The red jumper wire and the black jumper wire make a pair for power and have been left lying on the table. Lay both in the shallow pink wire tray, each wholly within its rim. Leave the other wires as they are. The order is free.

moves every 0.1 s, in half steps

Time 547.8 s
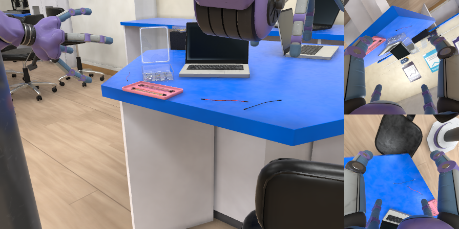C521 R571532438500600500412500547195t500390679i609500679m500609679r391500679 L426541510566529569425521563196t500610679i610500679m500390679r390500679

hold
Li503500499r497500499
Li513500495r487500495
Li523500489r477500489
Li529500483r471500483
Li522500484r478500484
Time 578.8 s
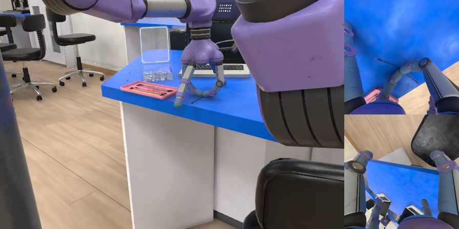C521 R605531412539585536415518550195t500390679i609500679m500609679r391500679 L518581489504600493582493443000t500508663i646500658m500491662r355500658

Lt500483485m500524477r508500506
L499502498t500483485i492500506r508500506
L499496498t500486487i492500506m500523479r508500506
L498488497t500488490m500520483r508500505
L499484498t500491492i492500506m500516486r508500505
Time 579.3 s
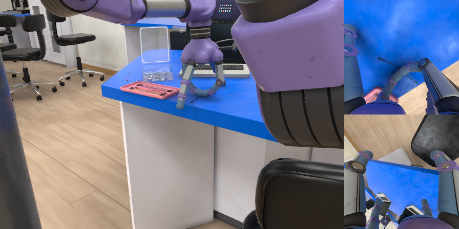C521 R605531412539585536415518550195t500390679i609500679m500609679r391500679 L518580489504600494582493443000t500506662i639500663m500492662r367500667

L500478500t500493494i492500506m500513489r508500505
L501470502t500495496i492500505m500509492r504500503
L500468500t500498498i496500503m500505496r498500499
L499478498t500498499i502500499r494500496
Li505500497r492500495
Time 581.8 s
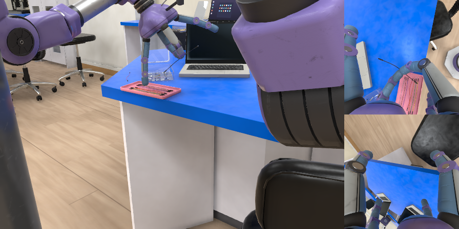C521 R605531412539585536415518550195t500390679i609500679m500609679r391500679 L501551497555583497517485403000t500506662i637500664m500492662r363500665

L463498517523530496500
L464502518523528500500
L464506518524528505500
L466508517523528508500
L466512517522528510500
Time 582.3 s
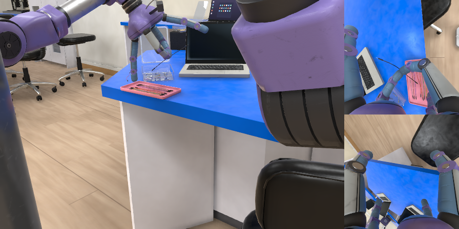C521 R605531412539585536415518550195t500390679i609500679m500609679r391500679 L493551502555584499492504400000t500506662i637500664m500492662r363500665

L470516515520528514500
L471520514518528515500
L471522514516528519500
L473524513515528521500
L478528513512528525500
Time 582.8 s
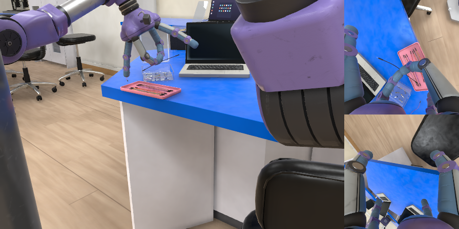C521 R605531412539585536415518550195t500390679i609500679m500609679r391500679 L484557506541591501462518409000t500506662i637500664m500492662r363500665

L479530512511526526500
L483532510509524527500
L486536508505524529500
L491536508504522530500
L494538506502520531500
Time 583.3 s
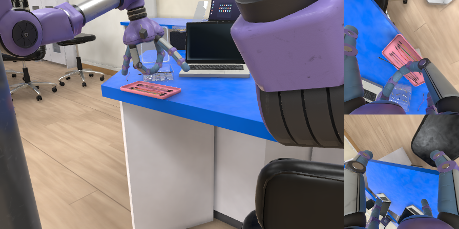C521 R605531412539585536415518550195t500390679i609500679m500609679r391500679 L479566509518598500439511422000t500506662i637500664m500492662r363500665

L495536503501518530500
L498528501501514525500
L500518500500508516500
hold
L500502500
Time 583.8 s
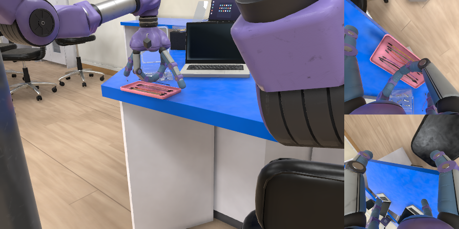C521 R605531412539585536415518550195t500390679i609500679m500609679r391500679 L477572509500600499430499429000t500506662i637500664m500492662r363500665

hold
L502500499503500501500
hold
Lt500499499i501500500m501506495r499500499
L498502501
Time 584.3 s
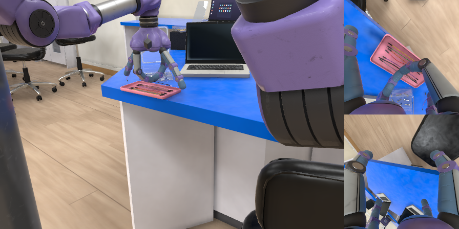C521 R605531412539585536415518550195t500390679i609500679m500609679r391500679 L477572509500600500430500429000t500506662i638500664m500492662r363500665

L494510506
L489520509500498500500
R500500500 L489522509
L495520503
L498518501
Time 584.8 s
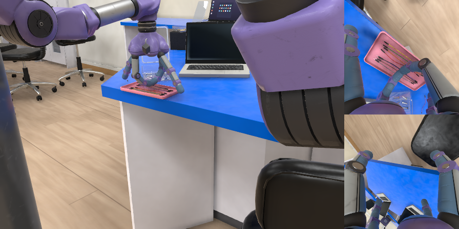C521 R605531412539585536415518550195t500390679i609500679m500609679r391500679 L476577511500600500430500428000t500507662i638500664m500492662r362500664

L500516500m501504496
L500510500t500499500m500501499
L500504500t500501500m500499500
Lt500504500m500497500
Lt500506500m500495500
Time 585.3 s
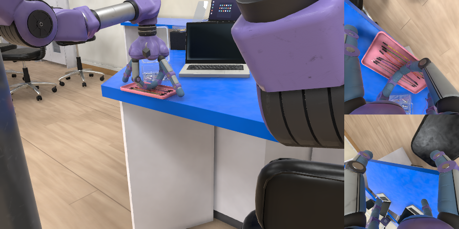C521 R605531412539585536415518550195t500390679i609500679m500609679r391500679 L476579511500600500430500428000t500508662i638500664m500491662r362500664

Lt500508500i504500497m500492500r496500497
Li505500495r494500496
Li505500495m500496501r494500495
Lt500502501i504500496r496500497
hold
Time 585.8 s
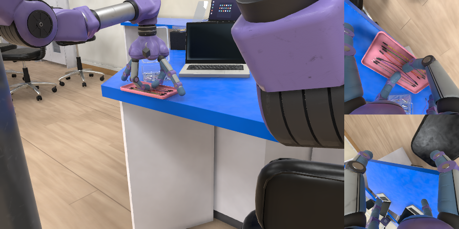C521 R605531412539585536415518550195t500390679i609500679m500609679r391500679 L476579511500600500430500428013t500516662i644500659m500484663r356500659

Lr499500499
hold
hold
L500488500i501500500r499500499
L499476498
L497458495505504497500
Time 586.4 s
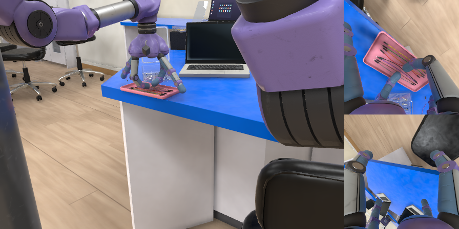C521 R605531412539585536415518550195t500390679i609500679m500609679r391500679 L476577510500600500430500428014t500517663i646500657m500484663r354500658

L491446489512508493500
L485440479520512491500
L479442473525516488500
L474442464529518486500
L470442460530520485500
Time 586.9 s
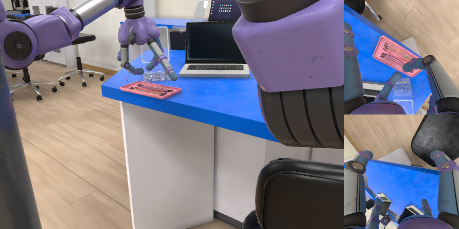C521 R605531412539585536415518550195t500390679i609500679m500609679r391500679 L472561505511598519423520439014t500517663i646500658m500484663r354500658

L467442452530520487500
L464444449530518487500
L462444446529518486500
L459446445529518486500
L466454453523516489500
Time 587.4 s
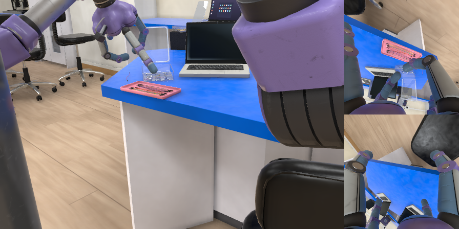C521 R605531412539585536415517550195t500390679i609500679m500609679r391500679 L463546493528587541419544462014t500517663i646500658m500484663r354500657

L474468464517510493500
L486484480509506495500
hold
hold
hold
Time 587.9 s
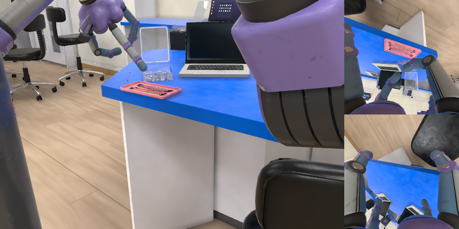C521 R605531412539585536415518550195t500390679i609500679m500609679r391500679 L459541488533582547419550470014t500517663i646500658m500484663r354500657

hold
hold
hold
hold
hold
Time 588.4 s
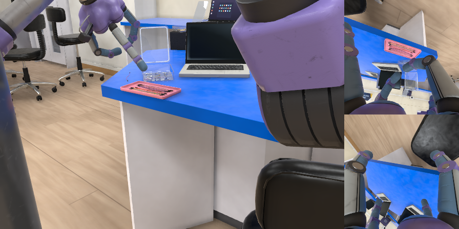C521 R605531412539585536415518550195t500390679i609500679m500609679r391500679 L459541488533582547419550469014t500517663i646500658m500484663r354500657

hold
hold
hold
hold
hold
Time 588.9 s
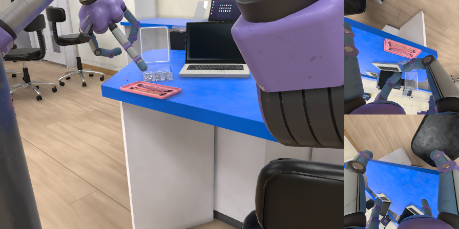C521 R605531412539585536415518550195t500390679i609500679m500609679r391500679 L459541488533582547419550469014t500517663i646500658m500484663r354500657

done
